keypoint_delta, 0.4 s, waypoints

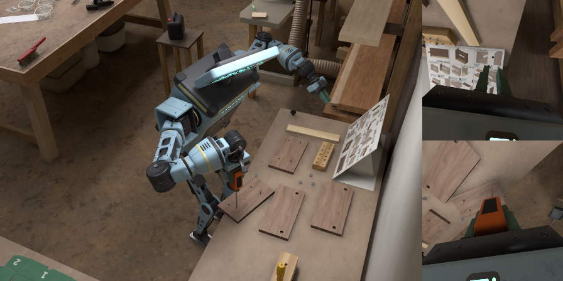R 38 1295 1164, 1 100 -1, -82 0 -57, 42. L 548 1376 1770, 55 70 -46, 64 0 77, 18. Base. Camera 2312, -3 68 73, 100 5 0

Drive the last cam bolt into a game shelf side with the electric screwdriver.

R504506499491500494507500505 L500500501500500498500500498 B500501500
